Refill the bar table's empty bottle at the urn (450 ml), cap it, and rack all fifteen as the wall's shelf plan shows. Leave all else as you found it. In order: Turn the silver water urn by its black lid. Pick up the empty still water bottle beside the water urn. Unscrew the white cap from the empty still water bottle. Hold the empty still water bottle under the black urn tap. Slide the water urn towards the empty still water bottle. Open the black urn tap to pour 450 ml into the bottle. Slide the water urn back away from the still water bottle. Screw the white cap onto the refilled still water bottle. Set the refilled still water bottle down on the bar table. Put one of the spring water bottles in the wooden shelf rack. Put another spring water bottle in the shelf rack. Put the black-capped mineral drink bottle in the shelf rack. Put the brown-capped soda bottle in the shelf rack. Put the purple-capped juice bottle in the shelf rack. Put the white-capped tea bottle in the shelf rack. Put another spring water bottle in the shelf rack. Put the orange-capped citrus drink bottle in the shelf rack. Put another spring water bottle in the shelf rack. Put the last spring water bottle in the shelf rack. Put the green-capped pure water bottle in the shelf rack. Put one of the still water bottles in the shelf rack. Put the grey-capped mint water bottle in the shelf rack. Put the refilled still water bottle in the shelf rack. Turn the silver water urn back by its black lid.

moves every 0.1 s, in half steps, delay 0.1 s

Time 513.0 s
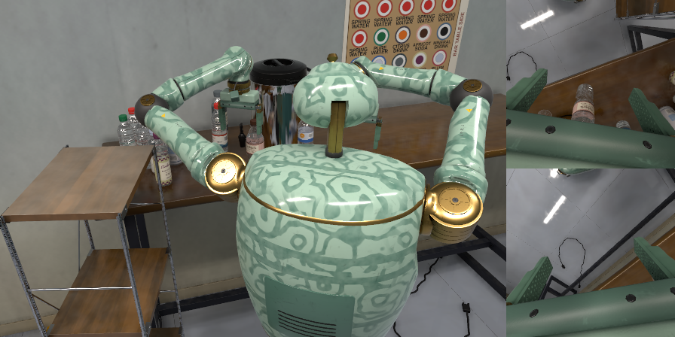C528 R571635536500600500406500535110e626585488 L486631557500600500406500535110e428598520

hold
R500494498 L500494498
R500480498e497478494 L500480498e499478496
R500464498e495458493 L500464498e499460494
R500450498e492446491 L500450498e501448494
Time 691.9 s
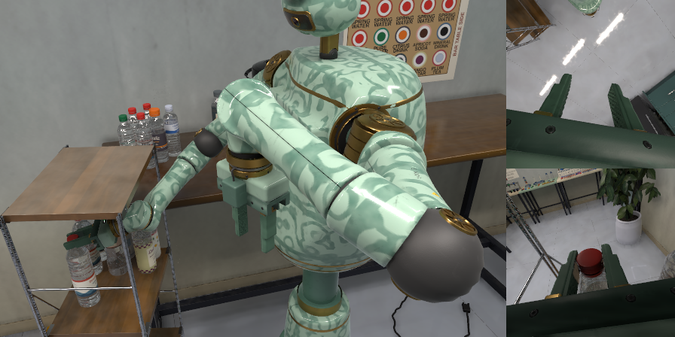C528 R365673478404524484484500599030e462630536 L496605384500600499567499426050e542570332

R473510498
R494512499
hold
R502500500500500502500
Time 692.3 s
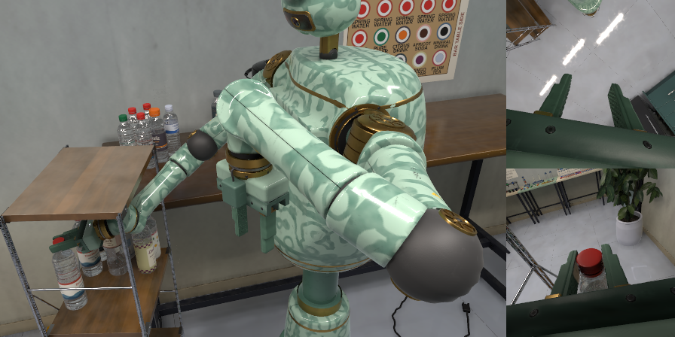C528 R358675477404525484484500599030e460628527 L496605384500600500567499426050e542570332

R502498500
hold
hold
hold
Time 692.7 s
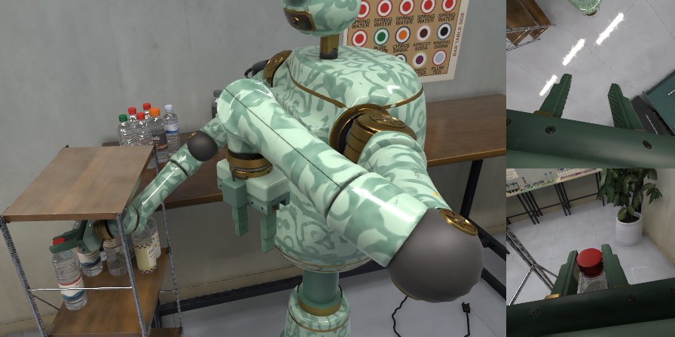C528 R358676477404524484484500599030e460628527 L496605384500600500567499426050e542570332

hold
R504498501
hold
hold
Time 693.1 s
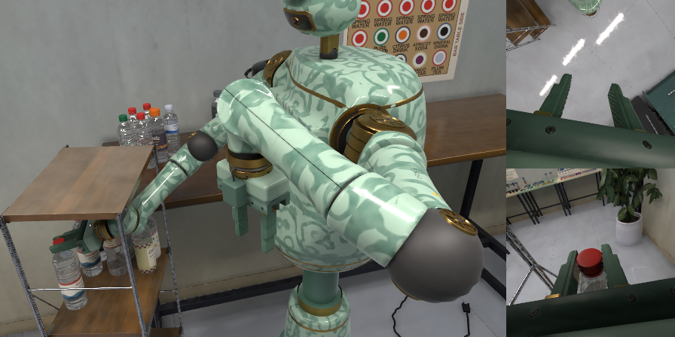C528 R358676477404524484484500599030e460628527 L496605384500600500567499426050e542570332

hold
R502500500
R502504500
hold
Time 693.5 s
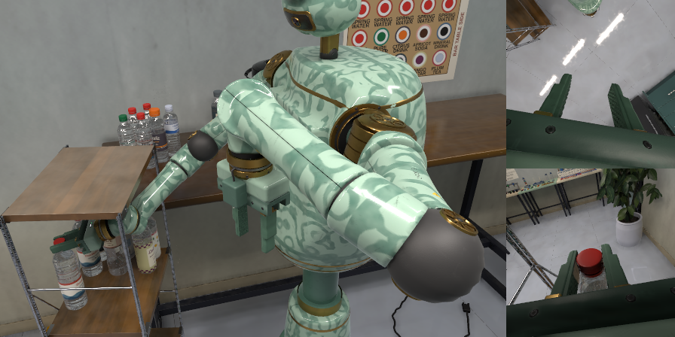C528 R358676477404524484484500599030e460628527 L496605384500600500567500426050e542570332

hold
hold
R501506504500500498514
hold
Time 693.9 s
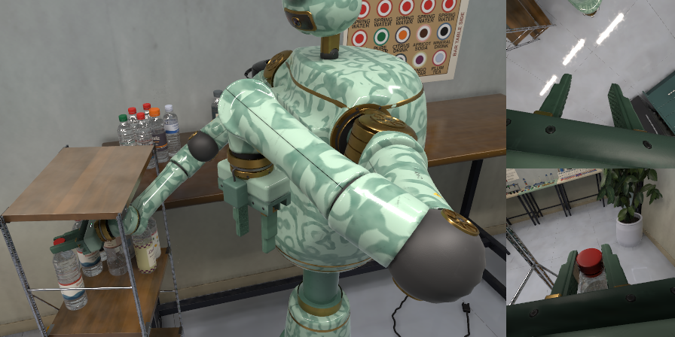C528 R358676477404523484484500599030e460628526 L496605384500600500567500426050e542570332

R500502502
hold
R504496499
R529490505
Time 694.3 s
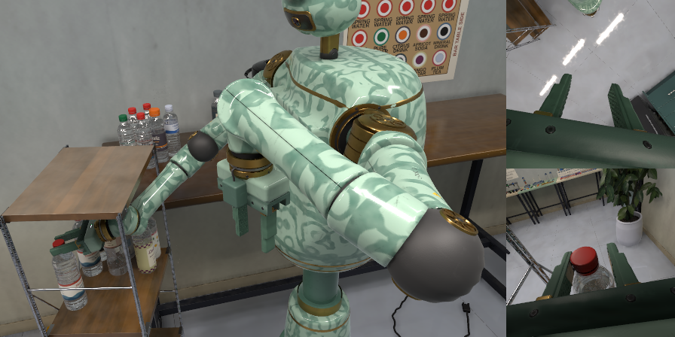C528 R358676477404524484484500599044e460629527 L496605384500600500567500426050e542570332

R557482513500502502500
R581474535498508514500
R595468557498514527503e552532583
R603466570497516531500
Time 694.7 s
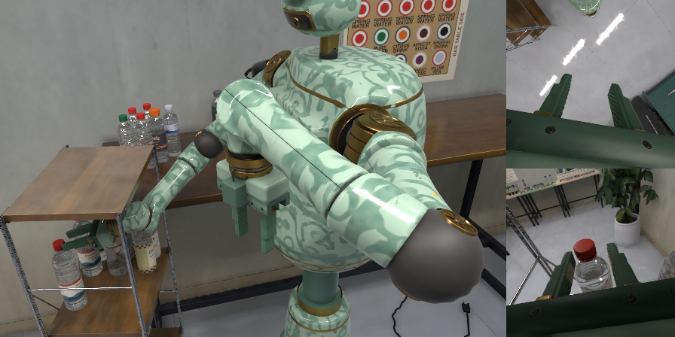C528 R371672483402518488488500599044e467634543 L496605384500600500567500426050e542570332

R606466576497512529500
R606466580497506519500
R604468580499498508500
R604470580500492502500
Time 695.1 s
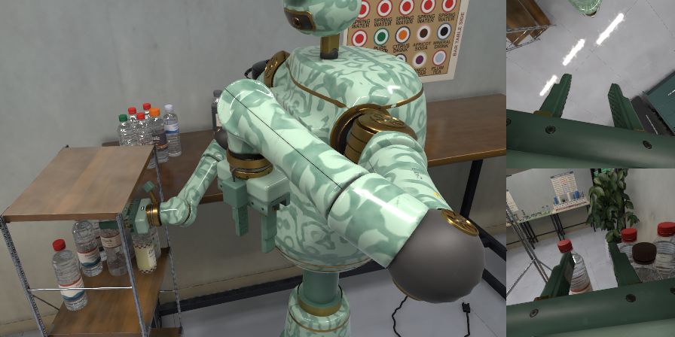C528 R393665499400503494494500600047e481635564 L496605384500600500567500426050e542570332

R604472578500490498500
R602470578501490496500e548430604
R598470579501490494500
R589470583501492494500
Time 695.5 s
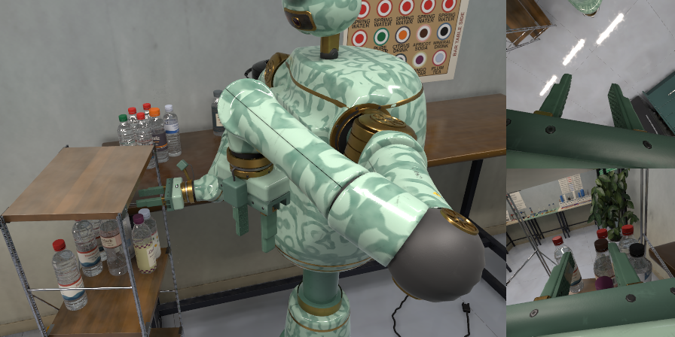C528 R415659515401506487487499599047e492621586 L496605384500600500567500426050e542570332

R575470587499496494500
R554472592499502494500
R535472600501508494503
R514470607501516494500
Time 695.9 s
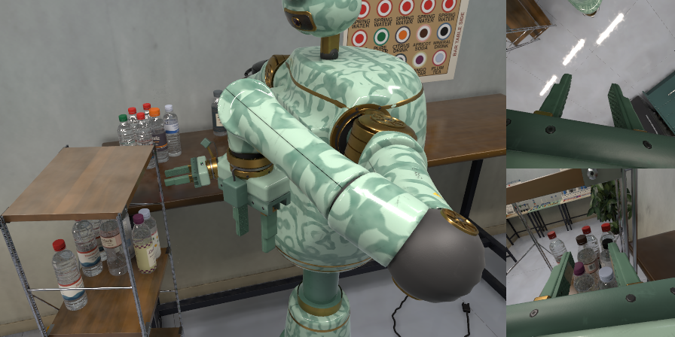C528 R429653534402512485485500599047e498600599 L496605384500600500567500426050e542570332

R495470614501522494500
R475472620501526494500
R460472624499532494500
R451472630499536494500
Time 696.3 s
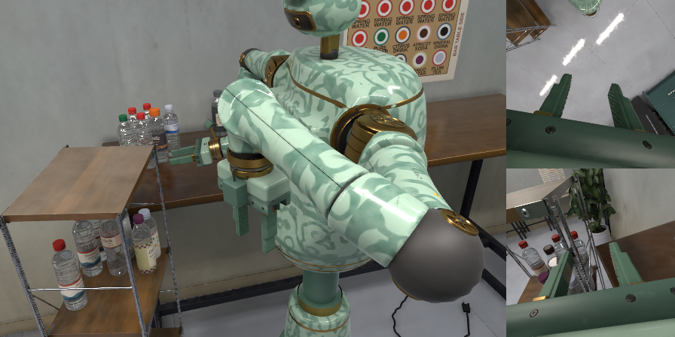C528 R427648558401517500500500600050e498582602 L496605384500600500567500426050e542570332

R447470630501536494500
R444470629501536494500
R442472627499536496500
R442474627499538496500
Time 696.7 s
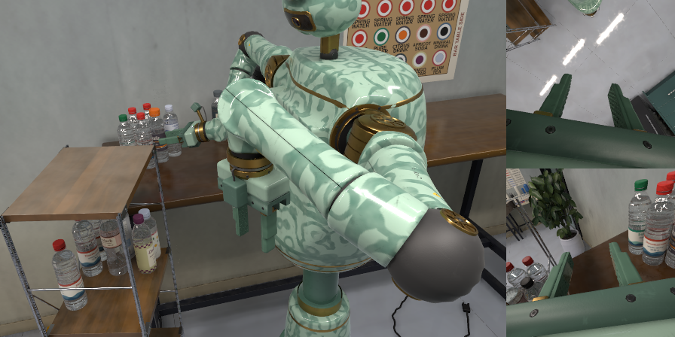C528 R415642584405521524525500597050e498572602 L496605384500600500567500426050e542570332

R442474625499538496503
R441474619500536498500
R443476611500532498500
R456480588500526498500
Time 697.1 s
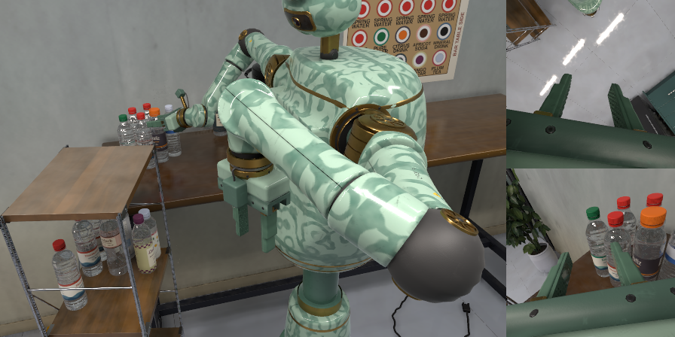C528 R402637610415523547549500587053e497574602 L496605384500600500567500426050e542570332

R470486564498520498500
R486492535
R496496513500504500500
hold
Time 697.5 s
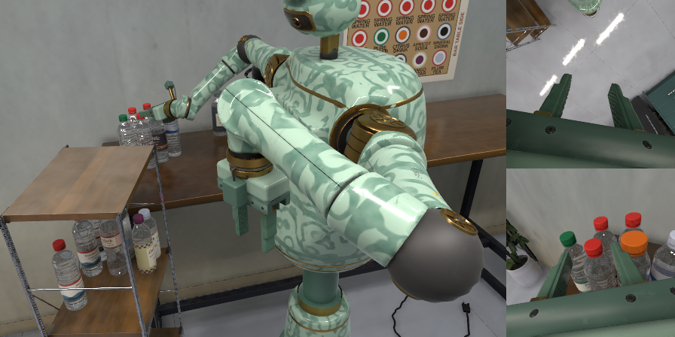C528 R396634621421525556558500581053e496577602 L496605384500600500567500426050e542570332

hold
hold
hold
R500500500
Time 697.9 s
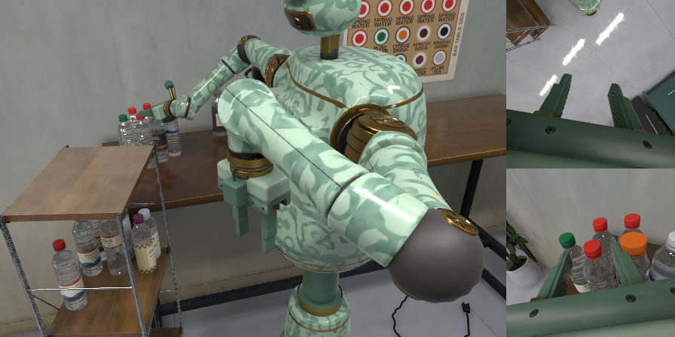C528 R396634621421524557558500581053e496577602 L496605384500600500567500426050e542570332

hold
hold
R486510511
R473522521500500500497
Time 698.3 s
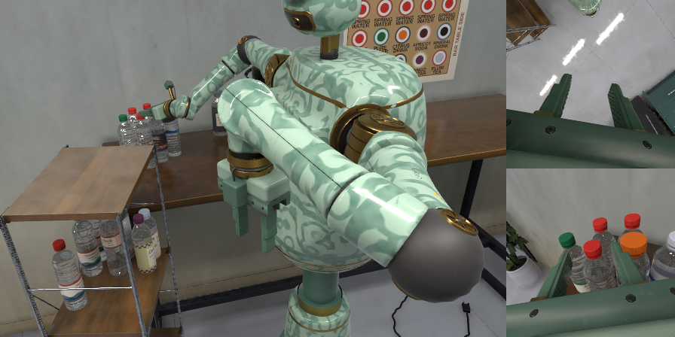C528 R396634621421524557558500581053e496579601 L496605384500600500567500426050e542570332

R464530526
R458528529
R462522527
R471514521
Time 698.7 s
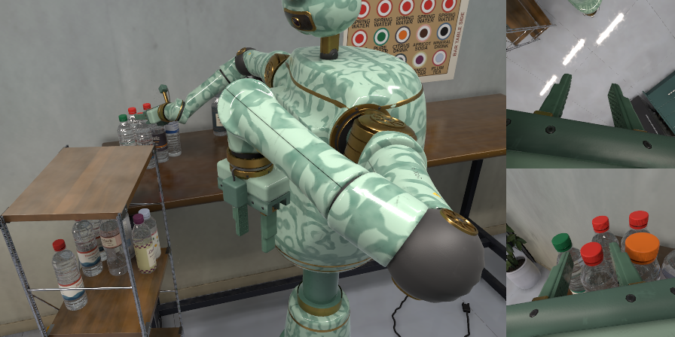C528 R387640627421524557559500581050e493591599 L496605384500600500567500426050e542570332

R484506513
hold
hold
R502498500500500500470
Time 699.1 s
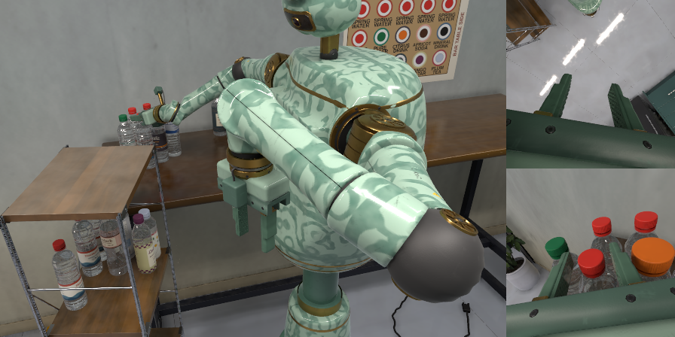C528 R384641630421524557559500581050e492594598 L496605384500600500567500426050e542570332

hold
hold
hold
hold
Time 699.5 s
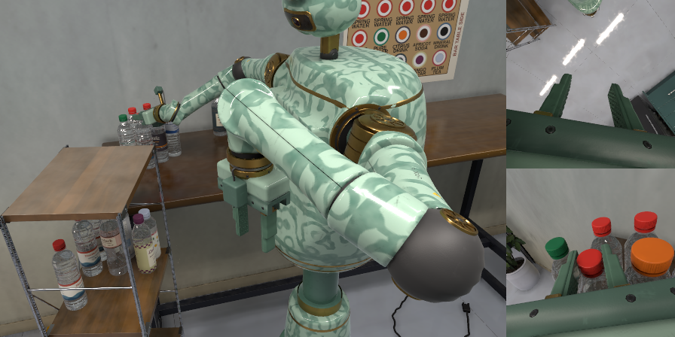C528 R385641630421524557559500581030e492594598 L496605384500600500567500426050e542570332

hold
R510484486500498500500
R523472466500494500500
R544468436500488500500
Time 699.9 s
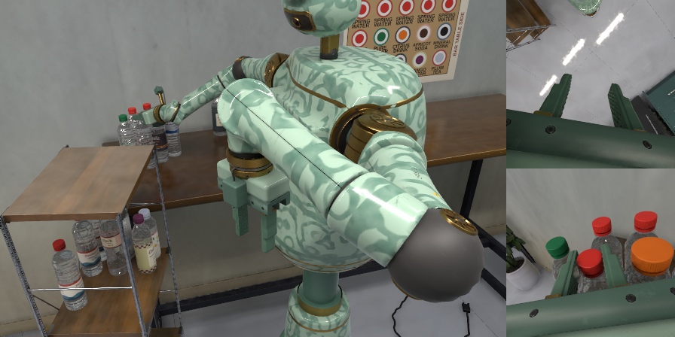C528 R386640628421524556558500582029e493589600 L496605384500600499567499426050e542570332

R562474409500482500500
R571478393500478500500
R571482389500476502500
R568490387500470502500e514448500
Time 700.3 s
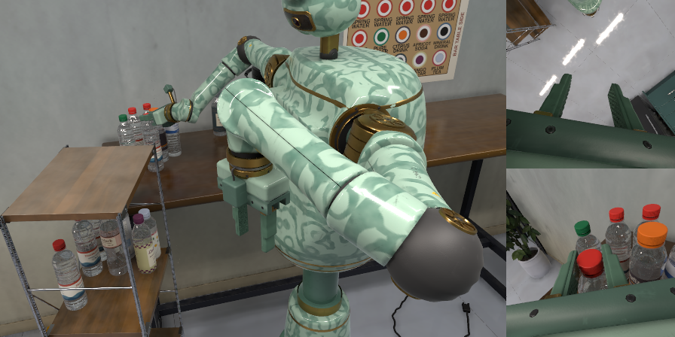C528 R399636608414525545546500589029e497572602 L496605384500600500567499426050e542570332

R566494386500464502500
R566498382500456500500
R567504377500450500500
R566508373500448502500
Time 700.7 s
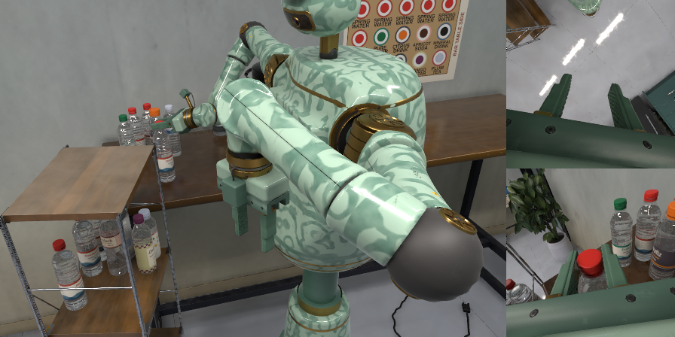C528 R412636587406525524525500597029e499566601 L496605384500600499567499426050e542570332

R564510372498448500500
R559516377498452500500
R553524380500462500500
R542536384500478502500
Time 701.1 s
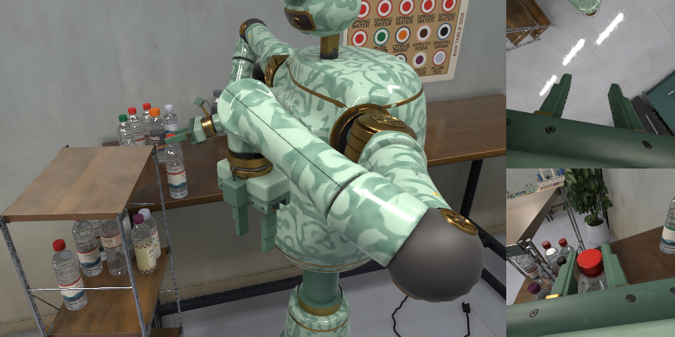C528 R427640558404525486486500599029e498568602 L496605384500600500567499426050e542570332

R528546388500494502500
R515560394500510502500
R504568400498522500500
R495568399498528500500
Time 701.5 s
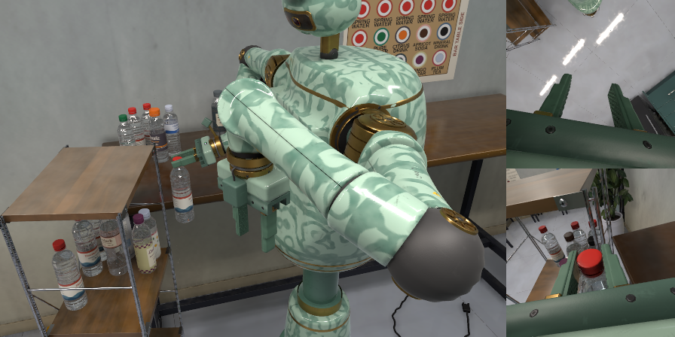C528 R432651536404524487486499599029e498601598 L496605384500600500567499426050e542570332

R493566396500530500500
R492558392500526500500
R488548389500522500500
R481540388500518500500e490602366
